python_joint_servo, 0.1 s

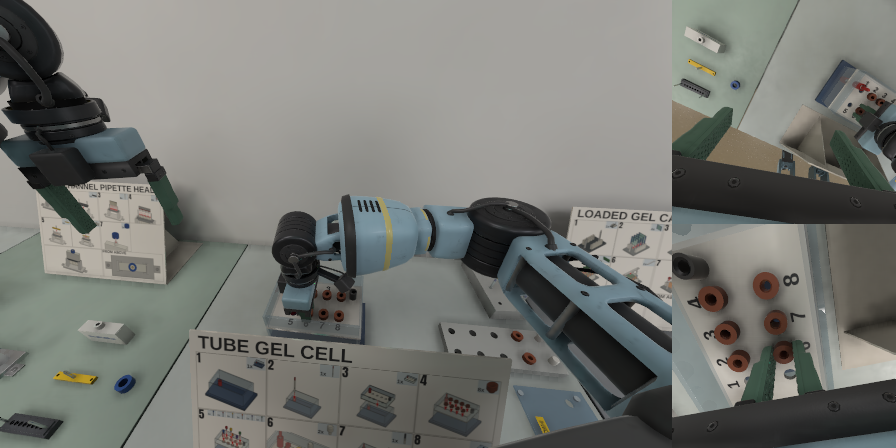R joints 104 13 -93 96 -95 87 9, 439 0 959, 1 -1 -100, -96 28 -1, 21. L joints 122 42 -74 95 -76 115 -123, 469 239 1213, 0 0 -100, 0 -100 0, 110. Torso joints 471. Base. Camera 155 -15 1405, 79 -13 -60, -17 -99 0
right.servo_j([1.816, 0.227, -1.621, 1.667, -1.652, 1.521, 0.154])
right.gripper.move(0.021)
left.servo_j([2.138, 0.738, -1.288, 1.650, -1.327, 1.999, -2.149])
left.gripper.move(0.110)
torso.move(0.471)
base.move(0.000, 0.000, 0.000)

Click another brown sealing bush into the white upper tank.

right.servo_j([1.814, 0.227, -1.624, 1.668, -1.656, 1.519, 0.154])
right.gripper.move(0.032)
